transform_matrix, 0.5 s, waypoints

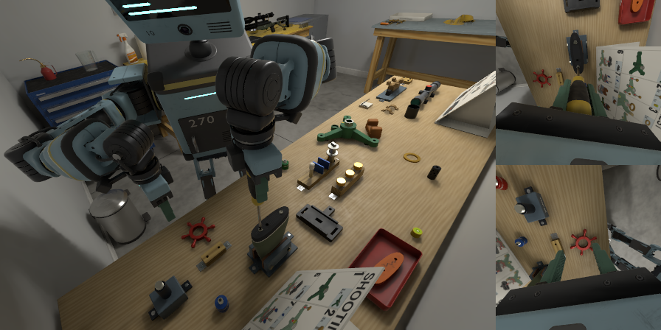R 458 -189 181, 0 0 -100, -90 -43 0, 52. L 577 33 295, -1 -1 -100, 99 12 -1, 29. Base. Camera 874 -31 619, -75 13 -65, 25 96 -9
right matrix: 0.432 -0.902 -0.004 0.458 -0.902 -0.432 -0.003 -0.189 0.001 0.005 -1.000 0.181; gripper: 0.052
left matrix: -0.125 0.992 -0.012 0.577 0.992 0.125 -0.009 0.033 -0.007 -0.013 -1.000 0.295; gripper: 0.029
base: 0.000 0.000 0.000

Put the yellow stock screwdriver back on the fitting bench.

left matrix: -0.061 0.998 0.001 0.574 0.998 0.061 -0.032 0.030 -0.032 -0.001 -0.999 0.315; gripper: 0.000
